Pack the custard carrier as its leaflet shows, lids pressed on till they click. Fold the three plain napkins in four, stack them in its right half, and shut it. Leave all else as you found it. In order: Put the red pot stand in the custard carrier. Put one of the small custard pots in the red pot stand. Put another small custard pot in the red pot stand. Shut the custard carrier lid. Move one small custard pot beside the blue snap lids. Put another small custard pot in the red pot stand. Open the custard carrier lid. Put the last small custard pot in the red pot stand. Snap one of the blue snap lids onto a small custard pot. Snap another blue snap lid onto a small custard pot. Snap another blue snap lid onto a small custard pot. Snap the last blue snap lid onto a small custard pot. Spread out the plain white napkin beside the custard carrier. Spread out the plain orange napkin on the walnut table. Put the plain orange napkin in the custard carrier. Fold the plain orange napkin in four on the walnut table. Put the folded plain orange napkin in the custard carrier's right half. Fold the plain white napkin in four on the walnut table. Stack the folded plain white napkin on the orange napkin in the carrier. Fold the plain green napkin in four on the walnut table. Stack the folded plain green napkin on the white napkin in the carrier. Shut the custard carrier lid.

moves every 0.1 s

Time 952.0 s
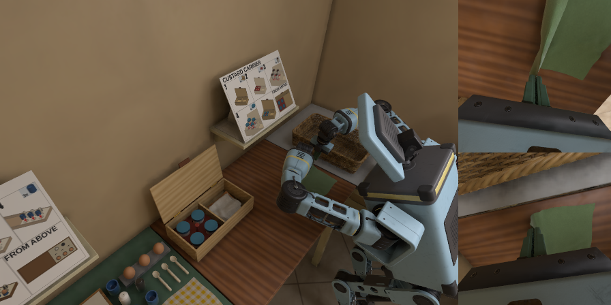C540 R620762551490599509575513435002e697700576 L582763508491599508575513435002e560702431

R508510494504500504500 L507511494504500504500
R508510493503500504500 L508510494503500504500
R509509493503500503500 L508509494503499503500
R509509493503500503500 L509509493503500503500
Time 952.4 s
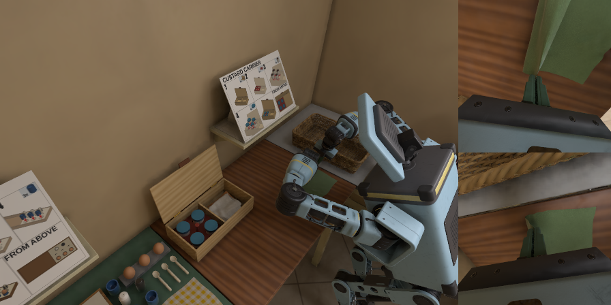C540 R624766548484598514574521436002e700702577 L585767505485598514574521436002e559704429

R509508493503500503500 L509509492503500503500
R509508492503500503500 L509508493502500503500
R510508492502500503500 L509507493502500503500
R510508492502500503500e506500502 L509508493502500503500
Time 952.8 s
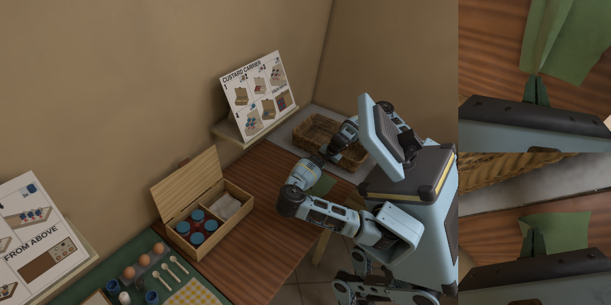C540 R628770545479596518573527437002e703703578 L589771502480596518573526437002e559705428

R510508492502500502500 L509508493502500502500
R509507492 L510507492501500501500
R510507492 L510507492
R510506492 L509507492
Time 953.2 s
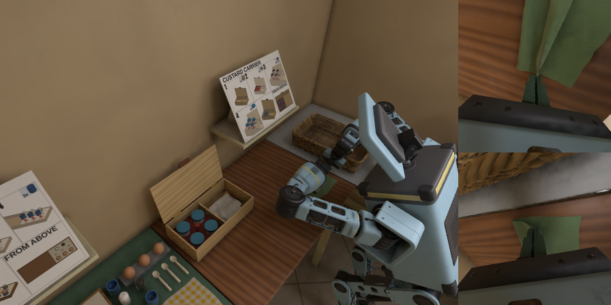C540 R632773542478595520572530437002e704704578 L593773499478596519572529437002e559706428

R510506492 L510507492
R510506491 L510506492
R510506491499500499500 L510506492499500499500e500500501
R510506492 L510506492
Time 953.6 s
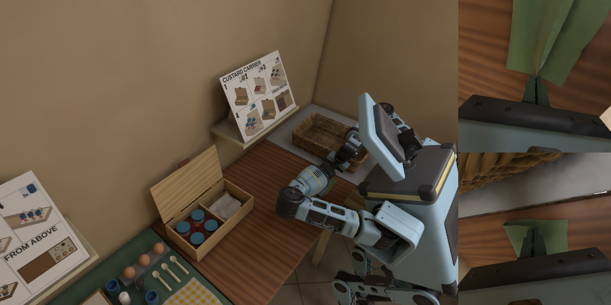C540 R637776538478596519572529437002e704706579 L598777495479596519572528437002e559708429

R509506493 L509505493
R508505494 L508505494
R505503495 L506503495
R504502497499500499500 L503502497499500499500
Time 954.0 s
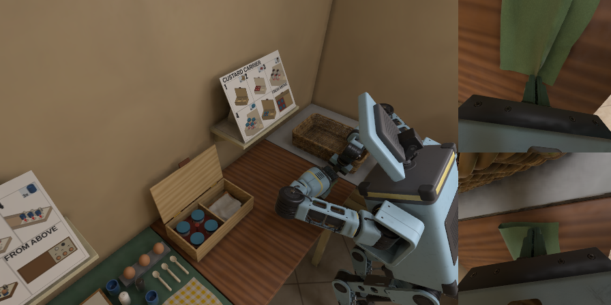C540 R640778535479596519572529437002e704707579 L602779492479596518573528437002e559709430

R502501498 L502502499
R500500500500500500500 L501501500500500500500
R500500500
hold
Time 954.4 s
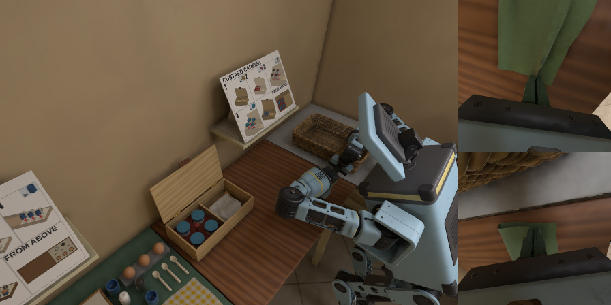C540 R641778535479596518572528437002e705707579 L602779492480596518573527437002e559709430

hold
hold
R501501499 L500500499
L501500498
R502500498499500499514 L502500498500501499514
